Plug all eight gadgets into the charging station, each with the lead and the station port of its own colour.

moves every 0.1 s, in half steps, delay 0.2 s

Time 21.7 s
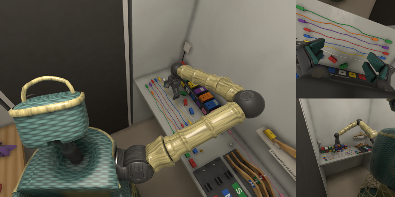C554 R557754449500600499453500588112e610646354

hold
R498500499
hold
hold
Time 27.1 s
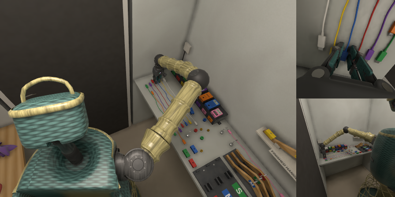C554 R536791509500600500411500454021e576676411

hold
hold
R500504500
R501476498
R501442496
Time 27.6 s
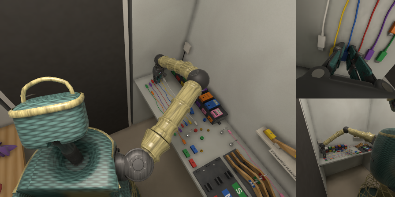C554 R536791509500600500411500454016e577676411

R503406487e516450475
R508390475e527444462
R515392463e536446452
R523400454e542450444
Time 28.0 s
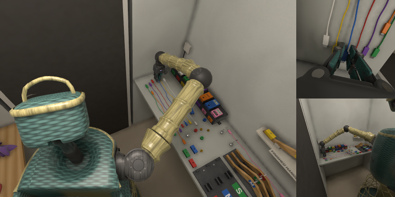C554 R536780508500600500411500454016e579669408

R527402450e543454440
R527400447e542456438
R525400443e542460436
R525402443e540464434
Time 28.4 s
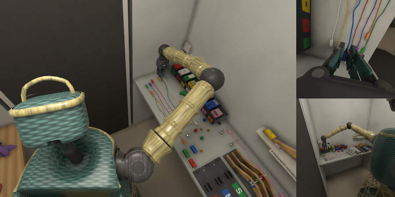C554 R541758499500600501411501454016e587658396

R528406442e538470433
R530408439e538474430
R530410436e538480430
R530410434e538486430
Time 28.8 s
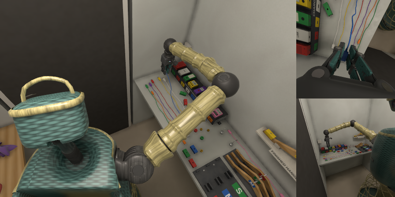C554 R546738487500600501411501454016e597650381

R530412434e535490430
R531412432e535494430
R531414429e534500432
R531414429e531502432
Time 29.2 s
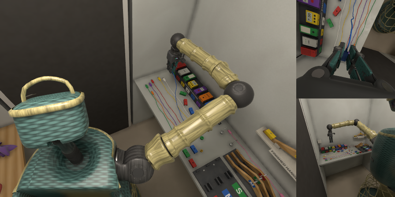C554 R553719473500600501411501454016e606647365

R531416429e527504437
R531414429e526506438
R533412431e524508441
R531414429e521512447
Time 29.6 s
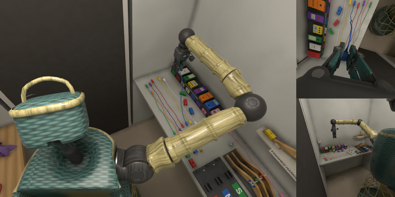C554 R560701458500600501411500454016e613648350

R527416425e520514449
R519422422e519516450
R503432413e522532458
R484448405e525548471
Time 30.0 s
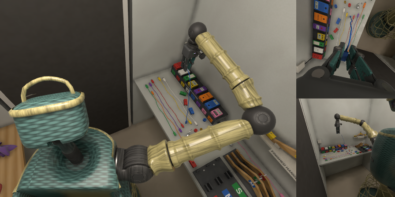C554 R567683443500600501411500454016e618651337

R465468402e526560482
R454484406e521558491
R452494415e513540490
R453498423e509524487
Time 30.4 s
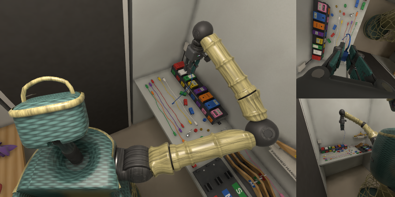C554 R565671424500600501411501454016e624661330

R458498435497500500500e505512488
R466500447
R474500462
R481500473
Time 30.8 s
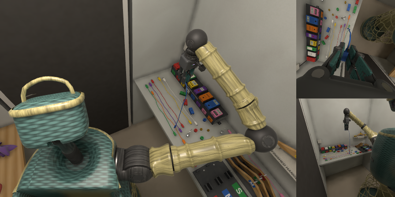C554 R555671407501600501411501454016e626667327

R487498484
R492498491
hold
hold
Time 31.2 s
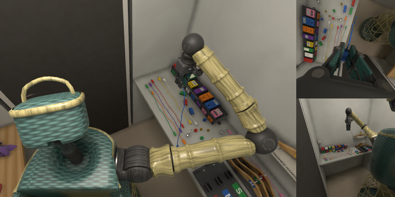C554 R551671401501600500411501454016e626668326

hold
hold
hold
hold
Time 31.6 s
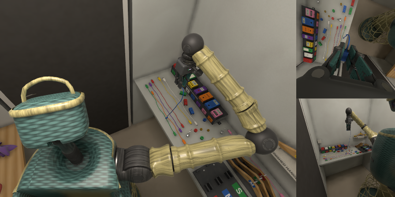C554 R551671401500600500411500454016e627668325

hold
hold
hold
hold
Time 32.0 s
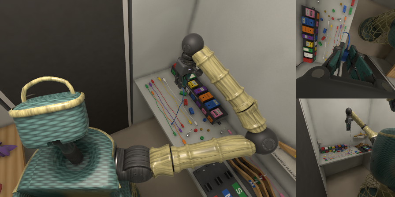C554 R551671401500600500411500454016e627668325

hold
hold
hold
hold
